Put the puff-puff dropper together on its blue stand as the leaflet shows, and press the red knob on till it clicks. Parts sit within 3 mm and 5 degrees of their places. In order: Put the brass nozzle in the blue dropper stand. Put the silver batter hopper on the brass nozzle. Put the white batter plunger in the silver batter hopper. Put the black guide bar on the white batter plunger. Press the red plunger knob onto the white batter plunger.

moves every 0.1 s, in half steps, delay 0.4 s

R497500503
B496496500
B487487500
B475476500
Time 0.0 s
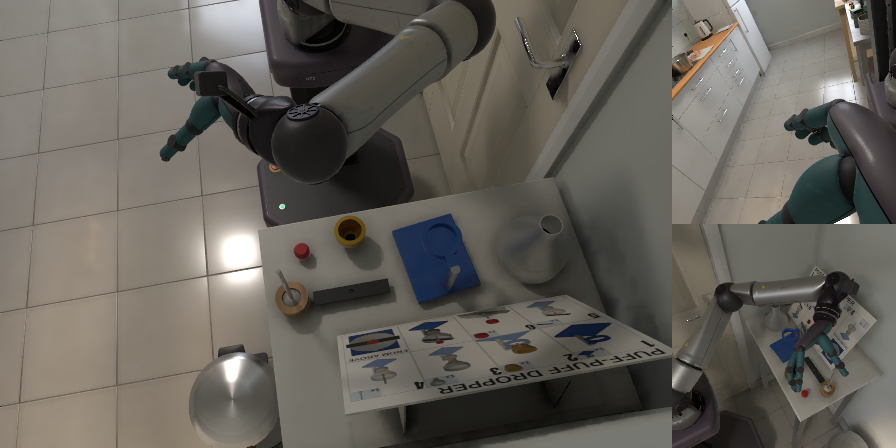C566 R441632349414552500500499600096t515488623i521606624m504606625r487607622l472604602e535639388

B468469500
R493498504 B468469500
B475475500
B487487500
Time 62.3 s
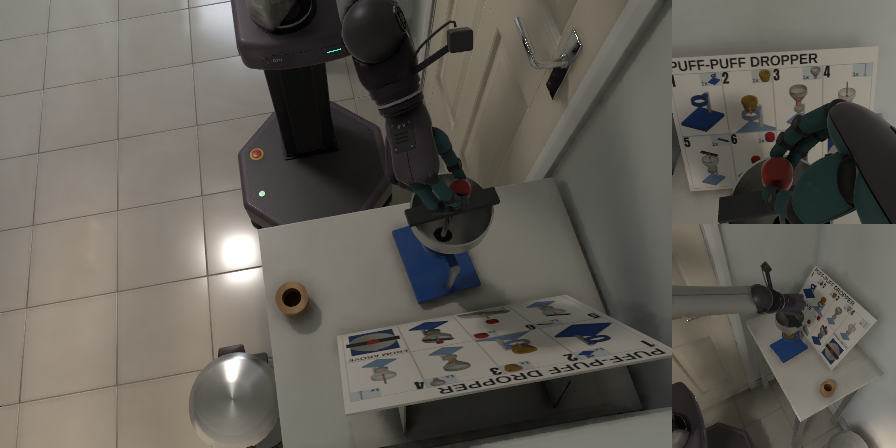C566 R532660333559580488480500402023t515529624i524567625m506565625r490543556l478542551e486588447

R497518503
R497518503
hold
R496510501t502523492i498488496m500488495
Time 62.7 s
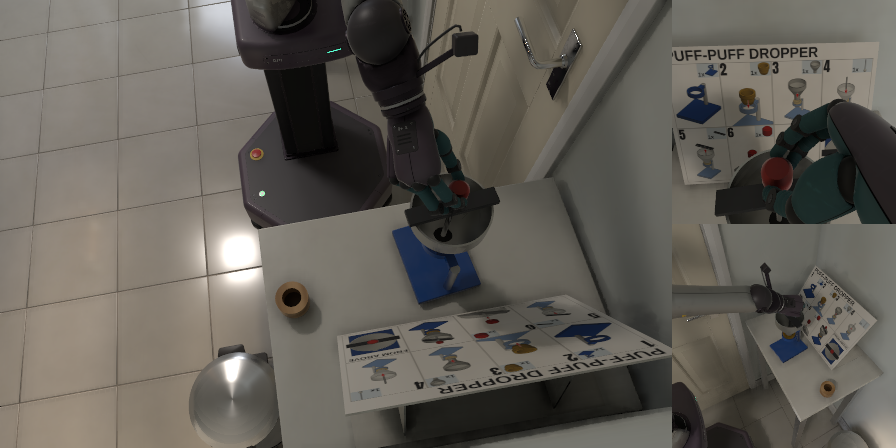C566 R532662334556582489480501402023t515528624i524567625m506565625r490543556l478542551e487589447

Rt502526491i498486496m500486494
Rt502529489i498485495m499485493
Rt502530488i498484495
hold
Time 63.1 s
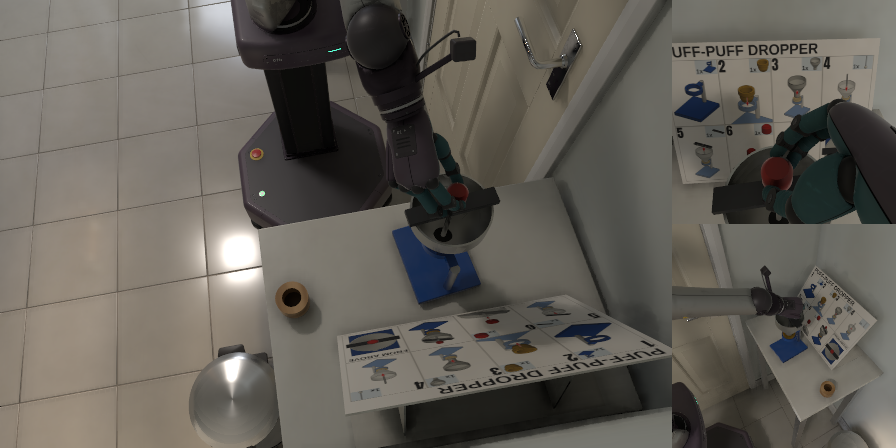C566 R532664334556582489480500402023t516529624i524567625m506565625r490543556l478542551e487589446

R499502503
R499494503
R499484503
R497476503
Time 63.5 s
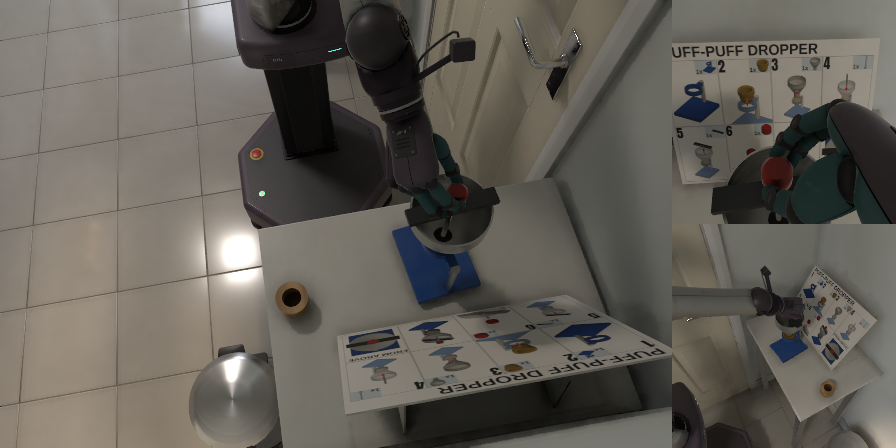C566 R532664334556582489480500402022t516529624i525566625m506565625r490543556l478542551e487589446

R497474503t502522492i497488496m501488495r499501499
R497482503t501521494i497489497
Rt501521493m500489495
Rm500489496
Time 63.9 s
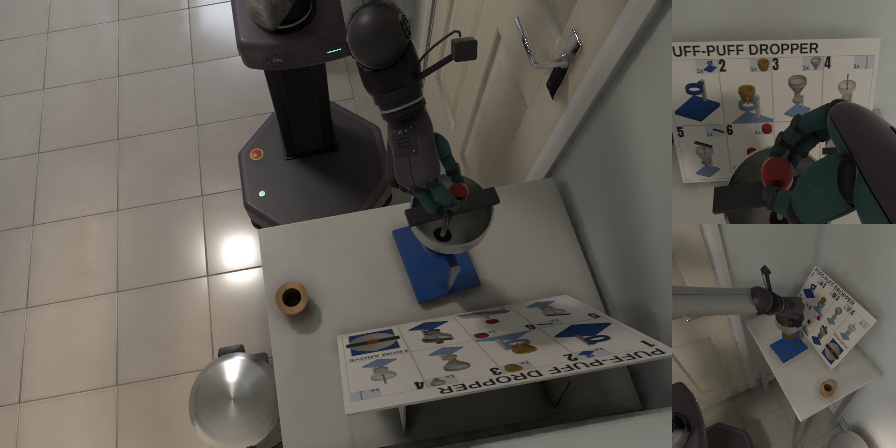C566 R533664334556582489480501402022t515529624i525566625m505565625r490543556l478542551e488589447

Rt503525491i499488496m500488495
Rt503528490i499486496m500486494
Rt503530488i498484495m499485493
hold
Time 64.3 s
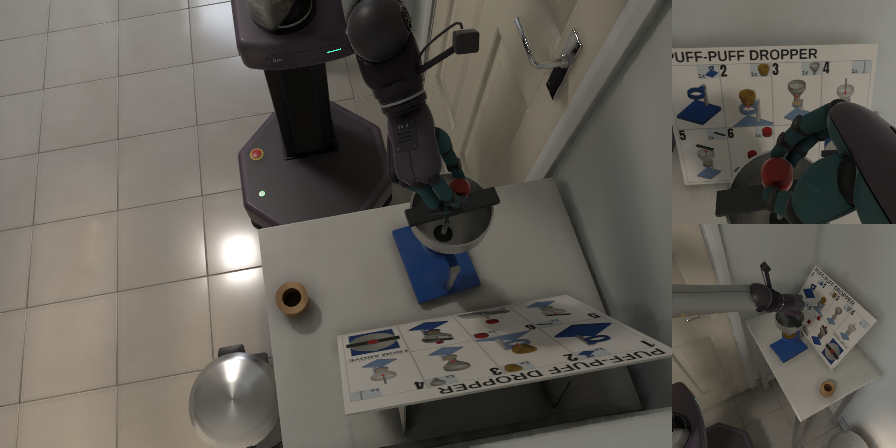C566 R532661334556582489480501402023t515528624i523566625m506565625r490543555l478542551e487589448

R496504501t504530488
R496510501m499484493
R496514501
R497512503
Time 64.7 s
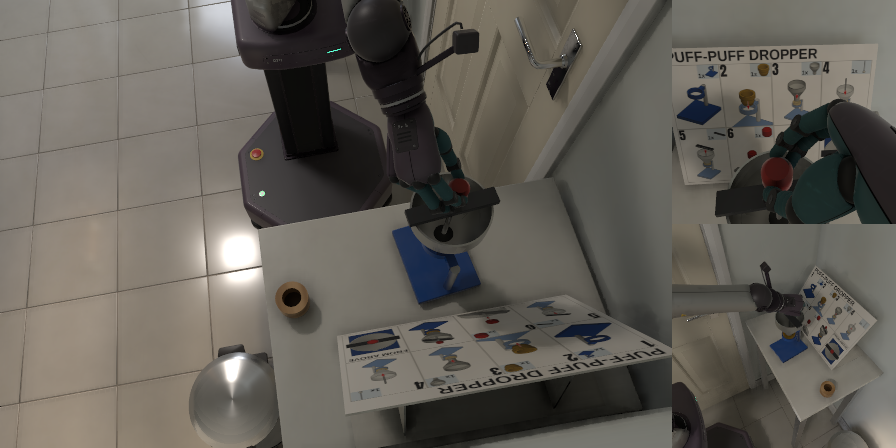C566 R532661334556582489480501402022t515529624i524566625m507565625r490543555l478542551e487589448

R499508503
hold
hold
hold
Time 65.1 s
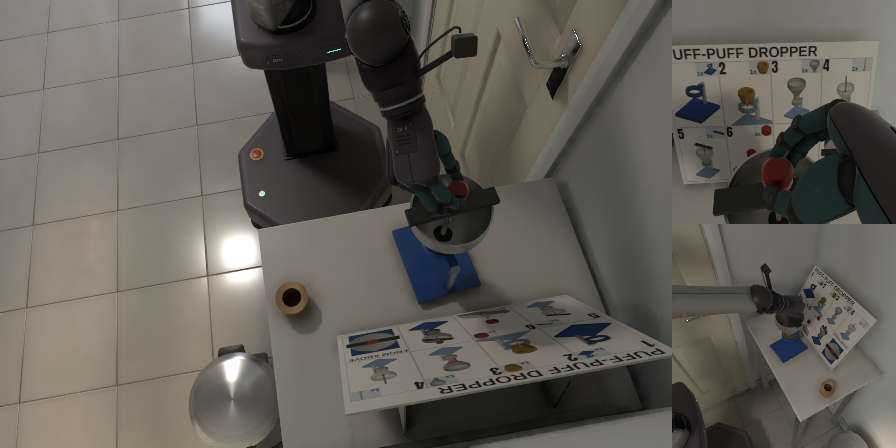C566 R532663334556582489480501402022t515529624i524566625m506565625r490543555l478542551e487589447

Rt502519494i499490497m500490496
Rt500503499i500498499m500498499
Rt500498500i500502500m500502500
Rt500497500i500504500m500504500
Rt500492500i500508500m500508500r500499501l500499501
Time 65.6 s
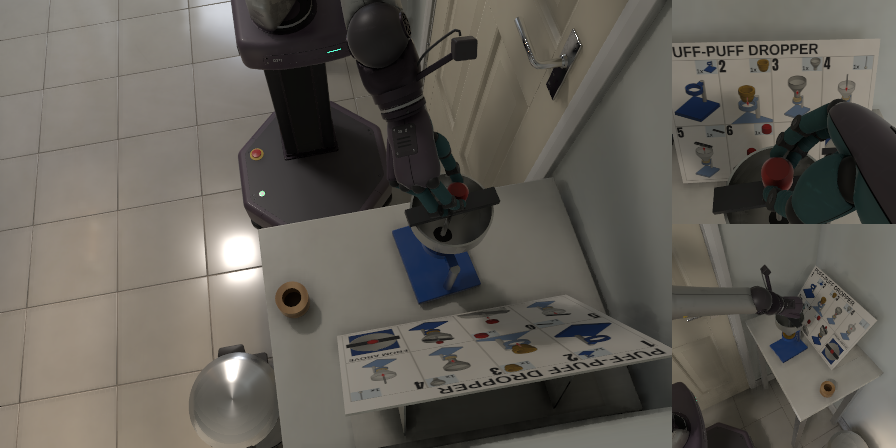C566 R532664334556582489480501402022t515529624i524566625m506565625r490543555l478542551e487589447

Rt500490500i500510500m500510500l501498503
Rt500493500i500505500m500507500r500498506l501498505
Rm500503500r500499504
Rr500498506
